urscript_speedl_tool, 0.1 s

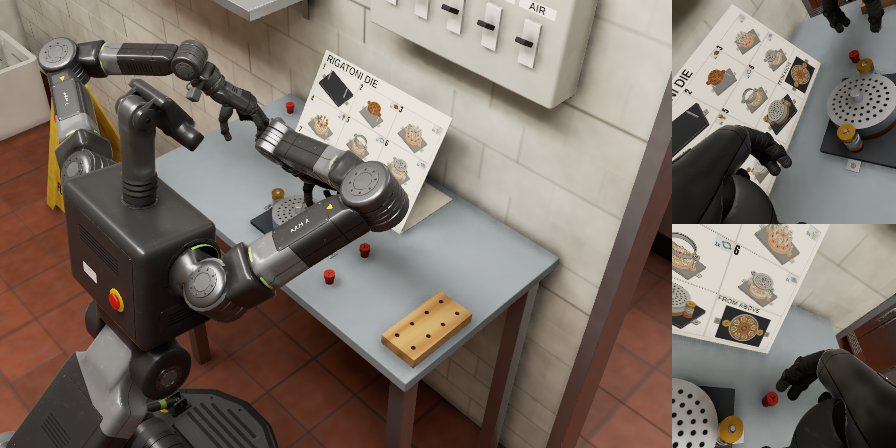R -19 1097 1284, 0 100 0, 97 0 25, 55, tips 15 11 125, 24 82 126, 6 81 125, -10 40 66, -21 39 58. L -221 1071 1501, 0 100 -1, -100 0 0, 56, tips 15 -11 124, 24 -82 125, 6 -82 125, -10 -40 66, -22 -39 60. Base. Camera 1245, 0 67 74, 100 0 0

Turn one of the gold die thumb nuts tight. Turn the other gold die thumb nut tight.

speedl(in_tool([-0.111, 0.059, -0.046, 0.00, 0.00, 0.00]), a=5) # right
rq_move(108) # right
set_thumb([0.000, 0.000, 0.000]) # right
set_index([0.000, 0.000, 0.000]) # right
set_middle([0.000, 0.000, 0.000]) # right
set_ring([0.000, 0.000, 0.000]) # right
set_little([0.000, 0.000, 0.000]) # right
speedl(in_tool([0.000, 0.000, 0.000, 0.00, 0.00, 0.00]), a=5) # left
rq_move(108) # left
set_thumb([0.000, 0.000, 0.000]) # left
set_index([0.000, 0.000, 0.000]) # left
set_middle([0.000, 0.000, 0.000]) # left
set_ring([0.000, 0.000, 0.000]) # left
set_little([0.000, 0.000, 0.000]) # left
set_base([0.000, 0.000, 0.00])
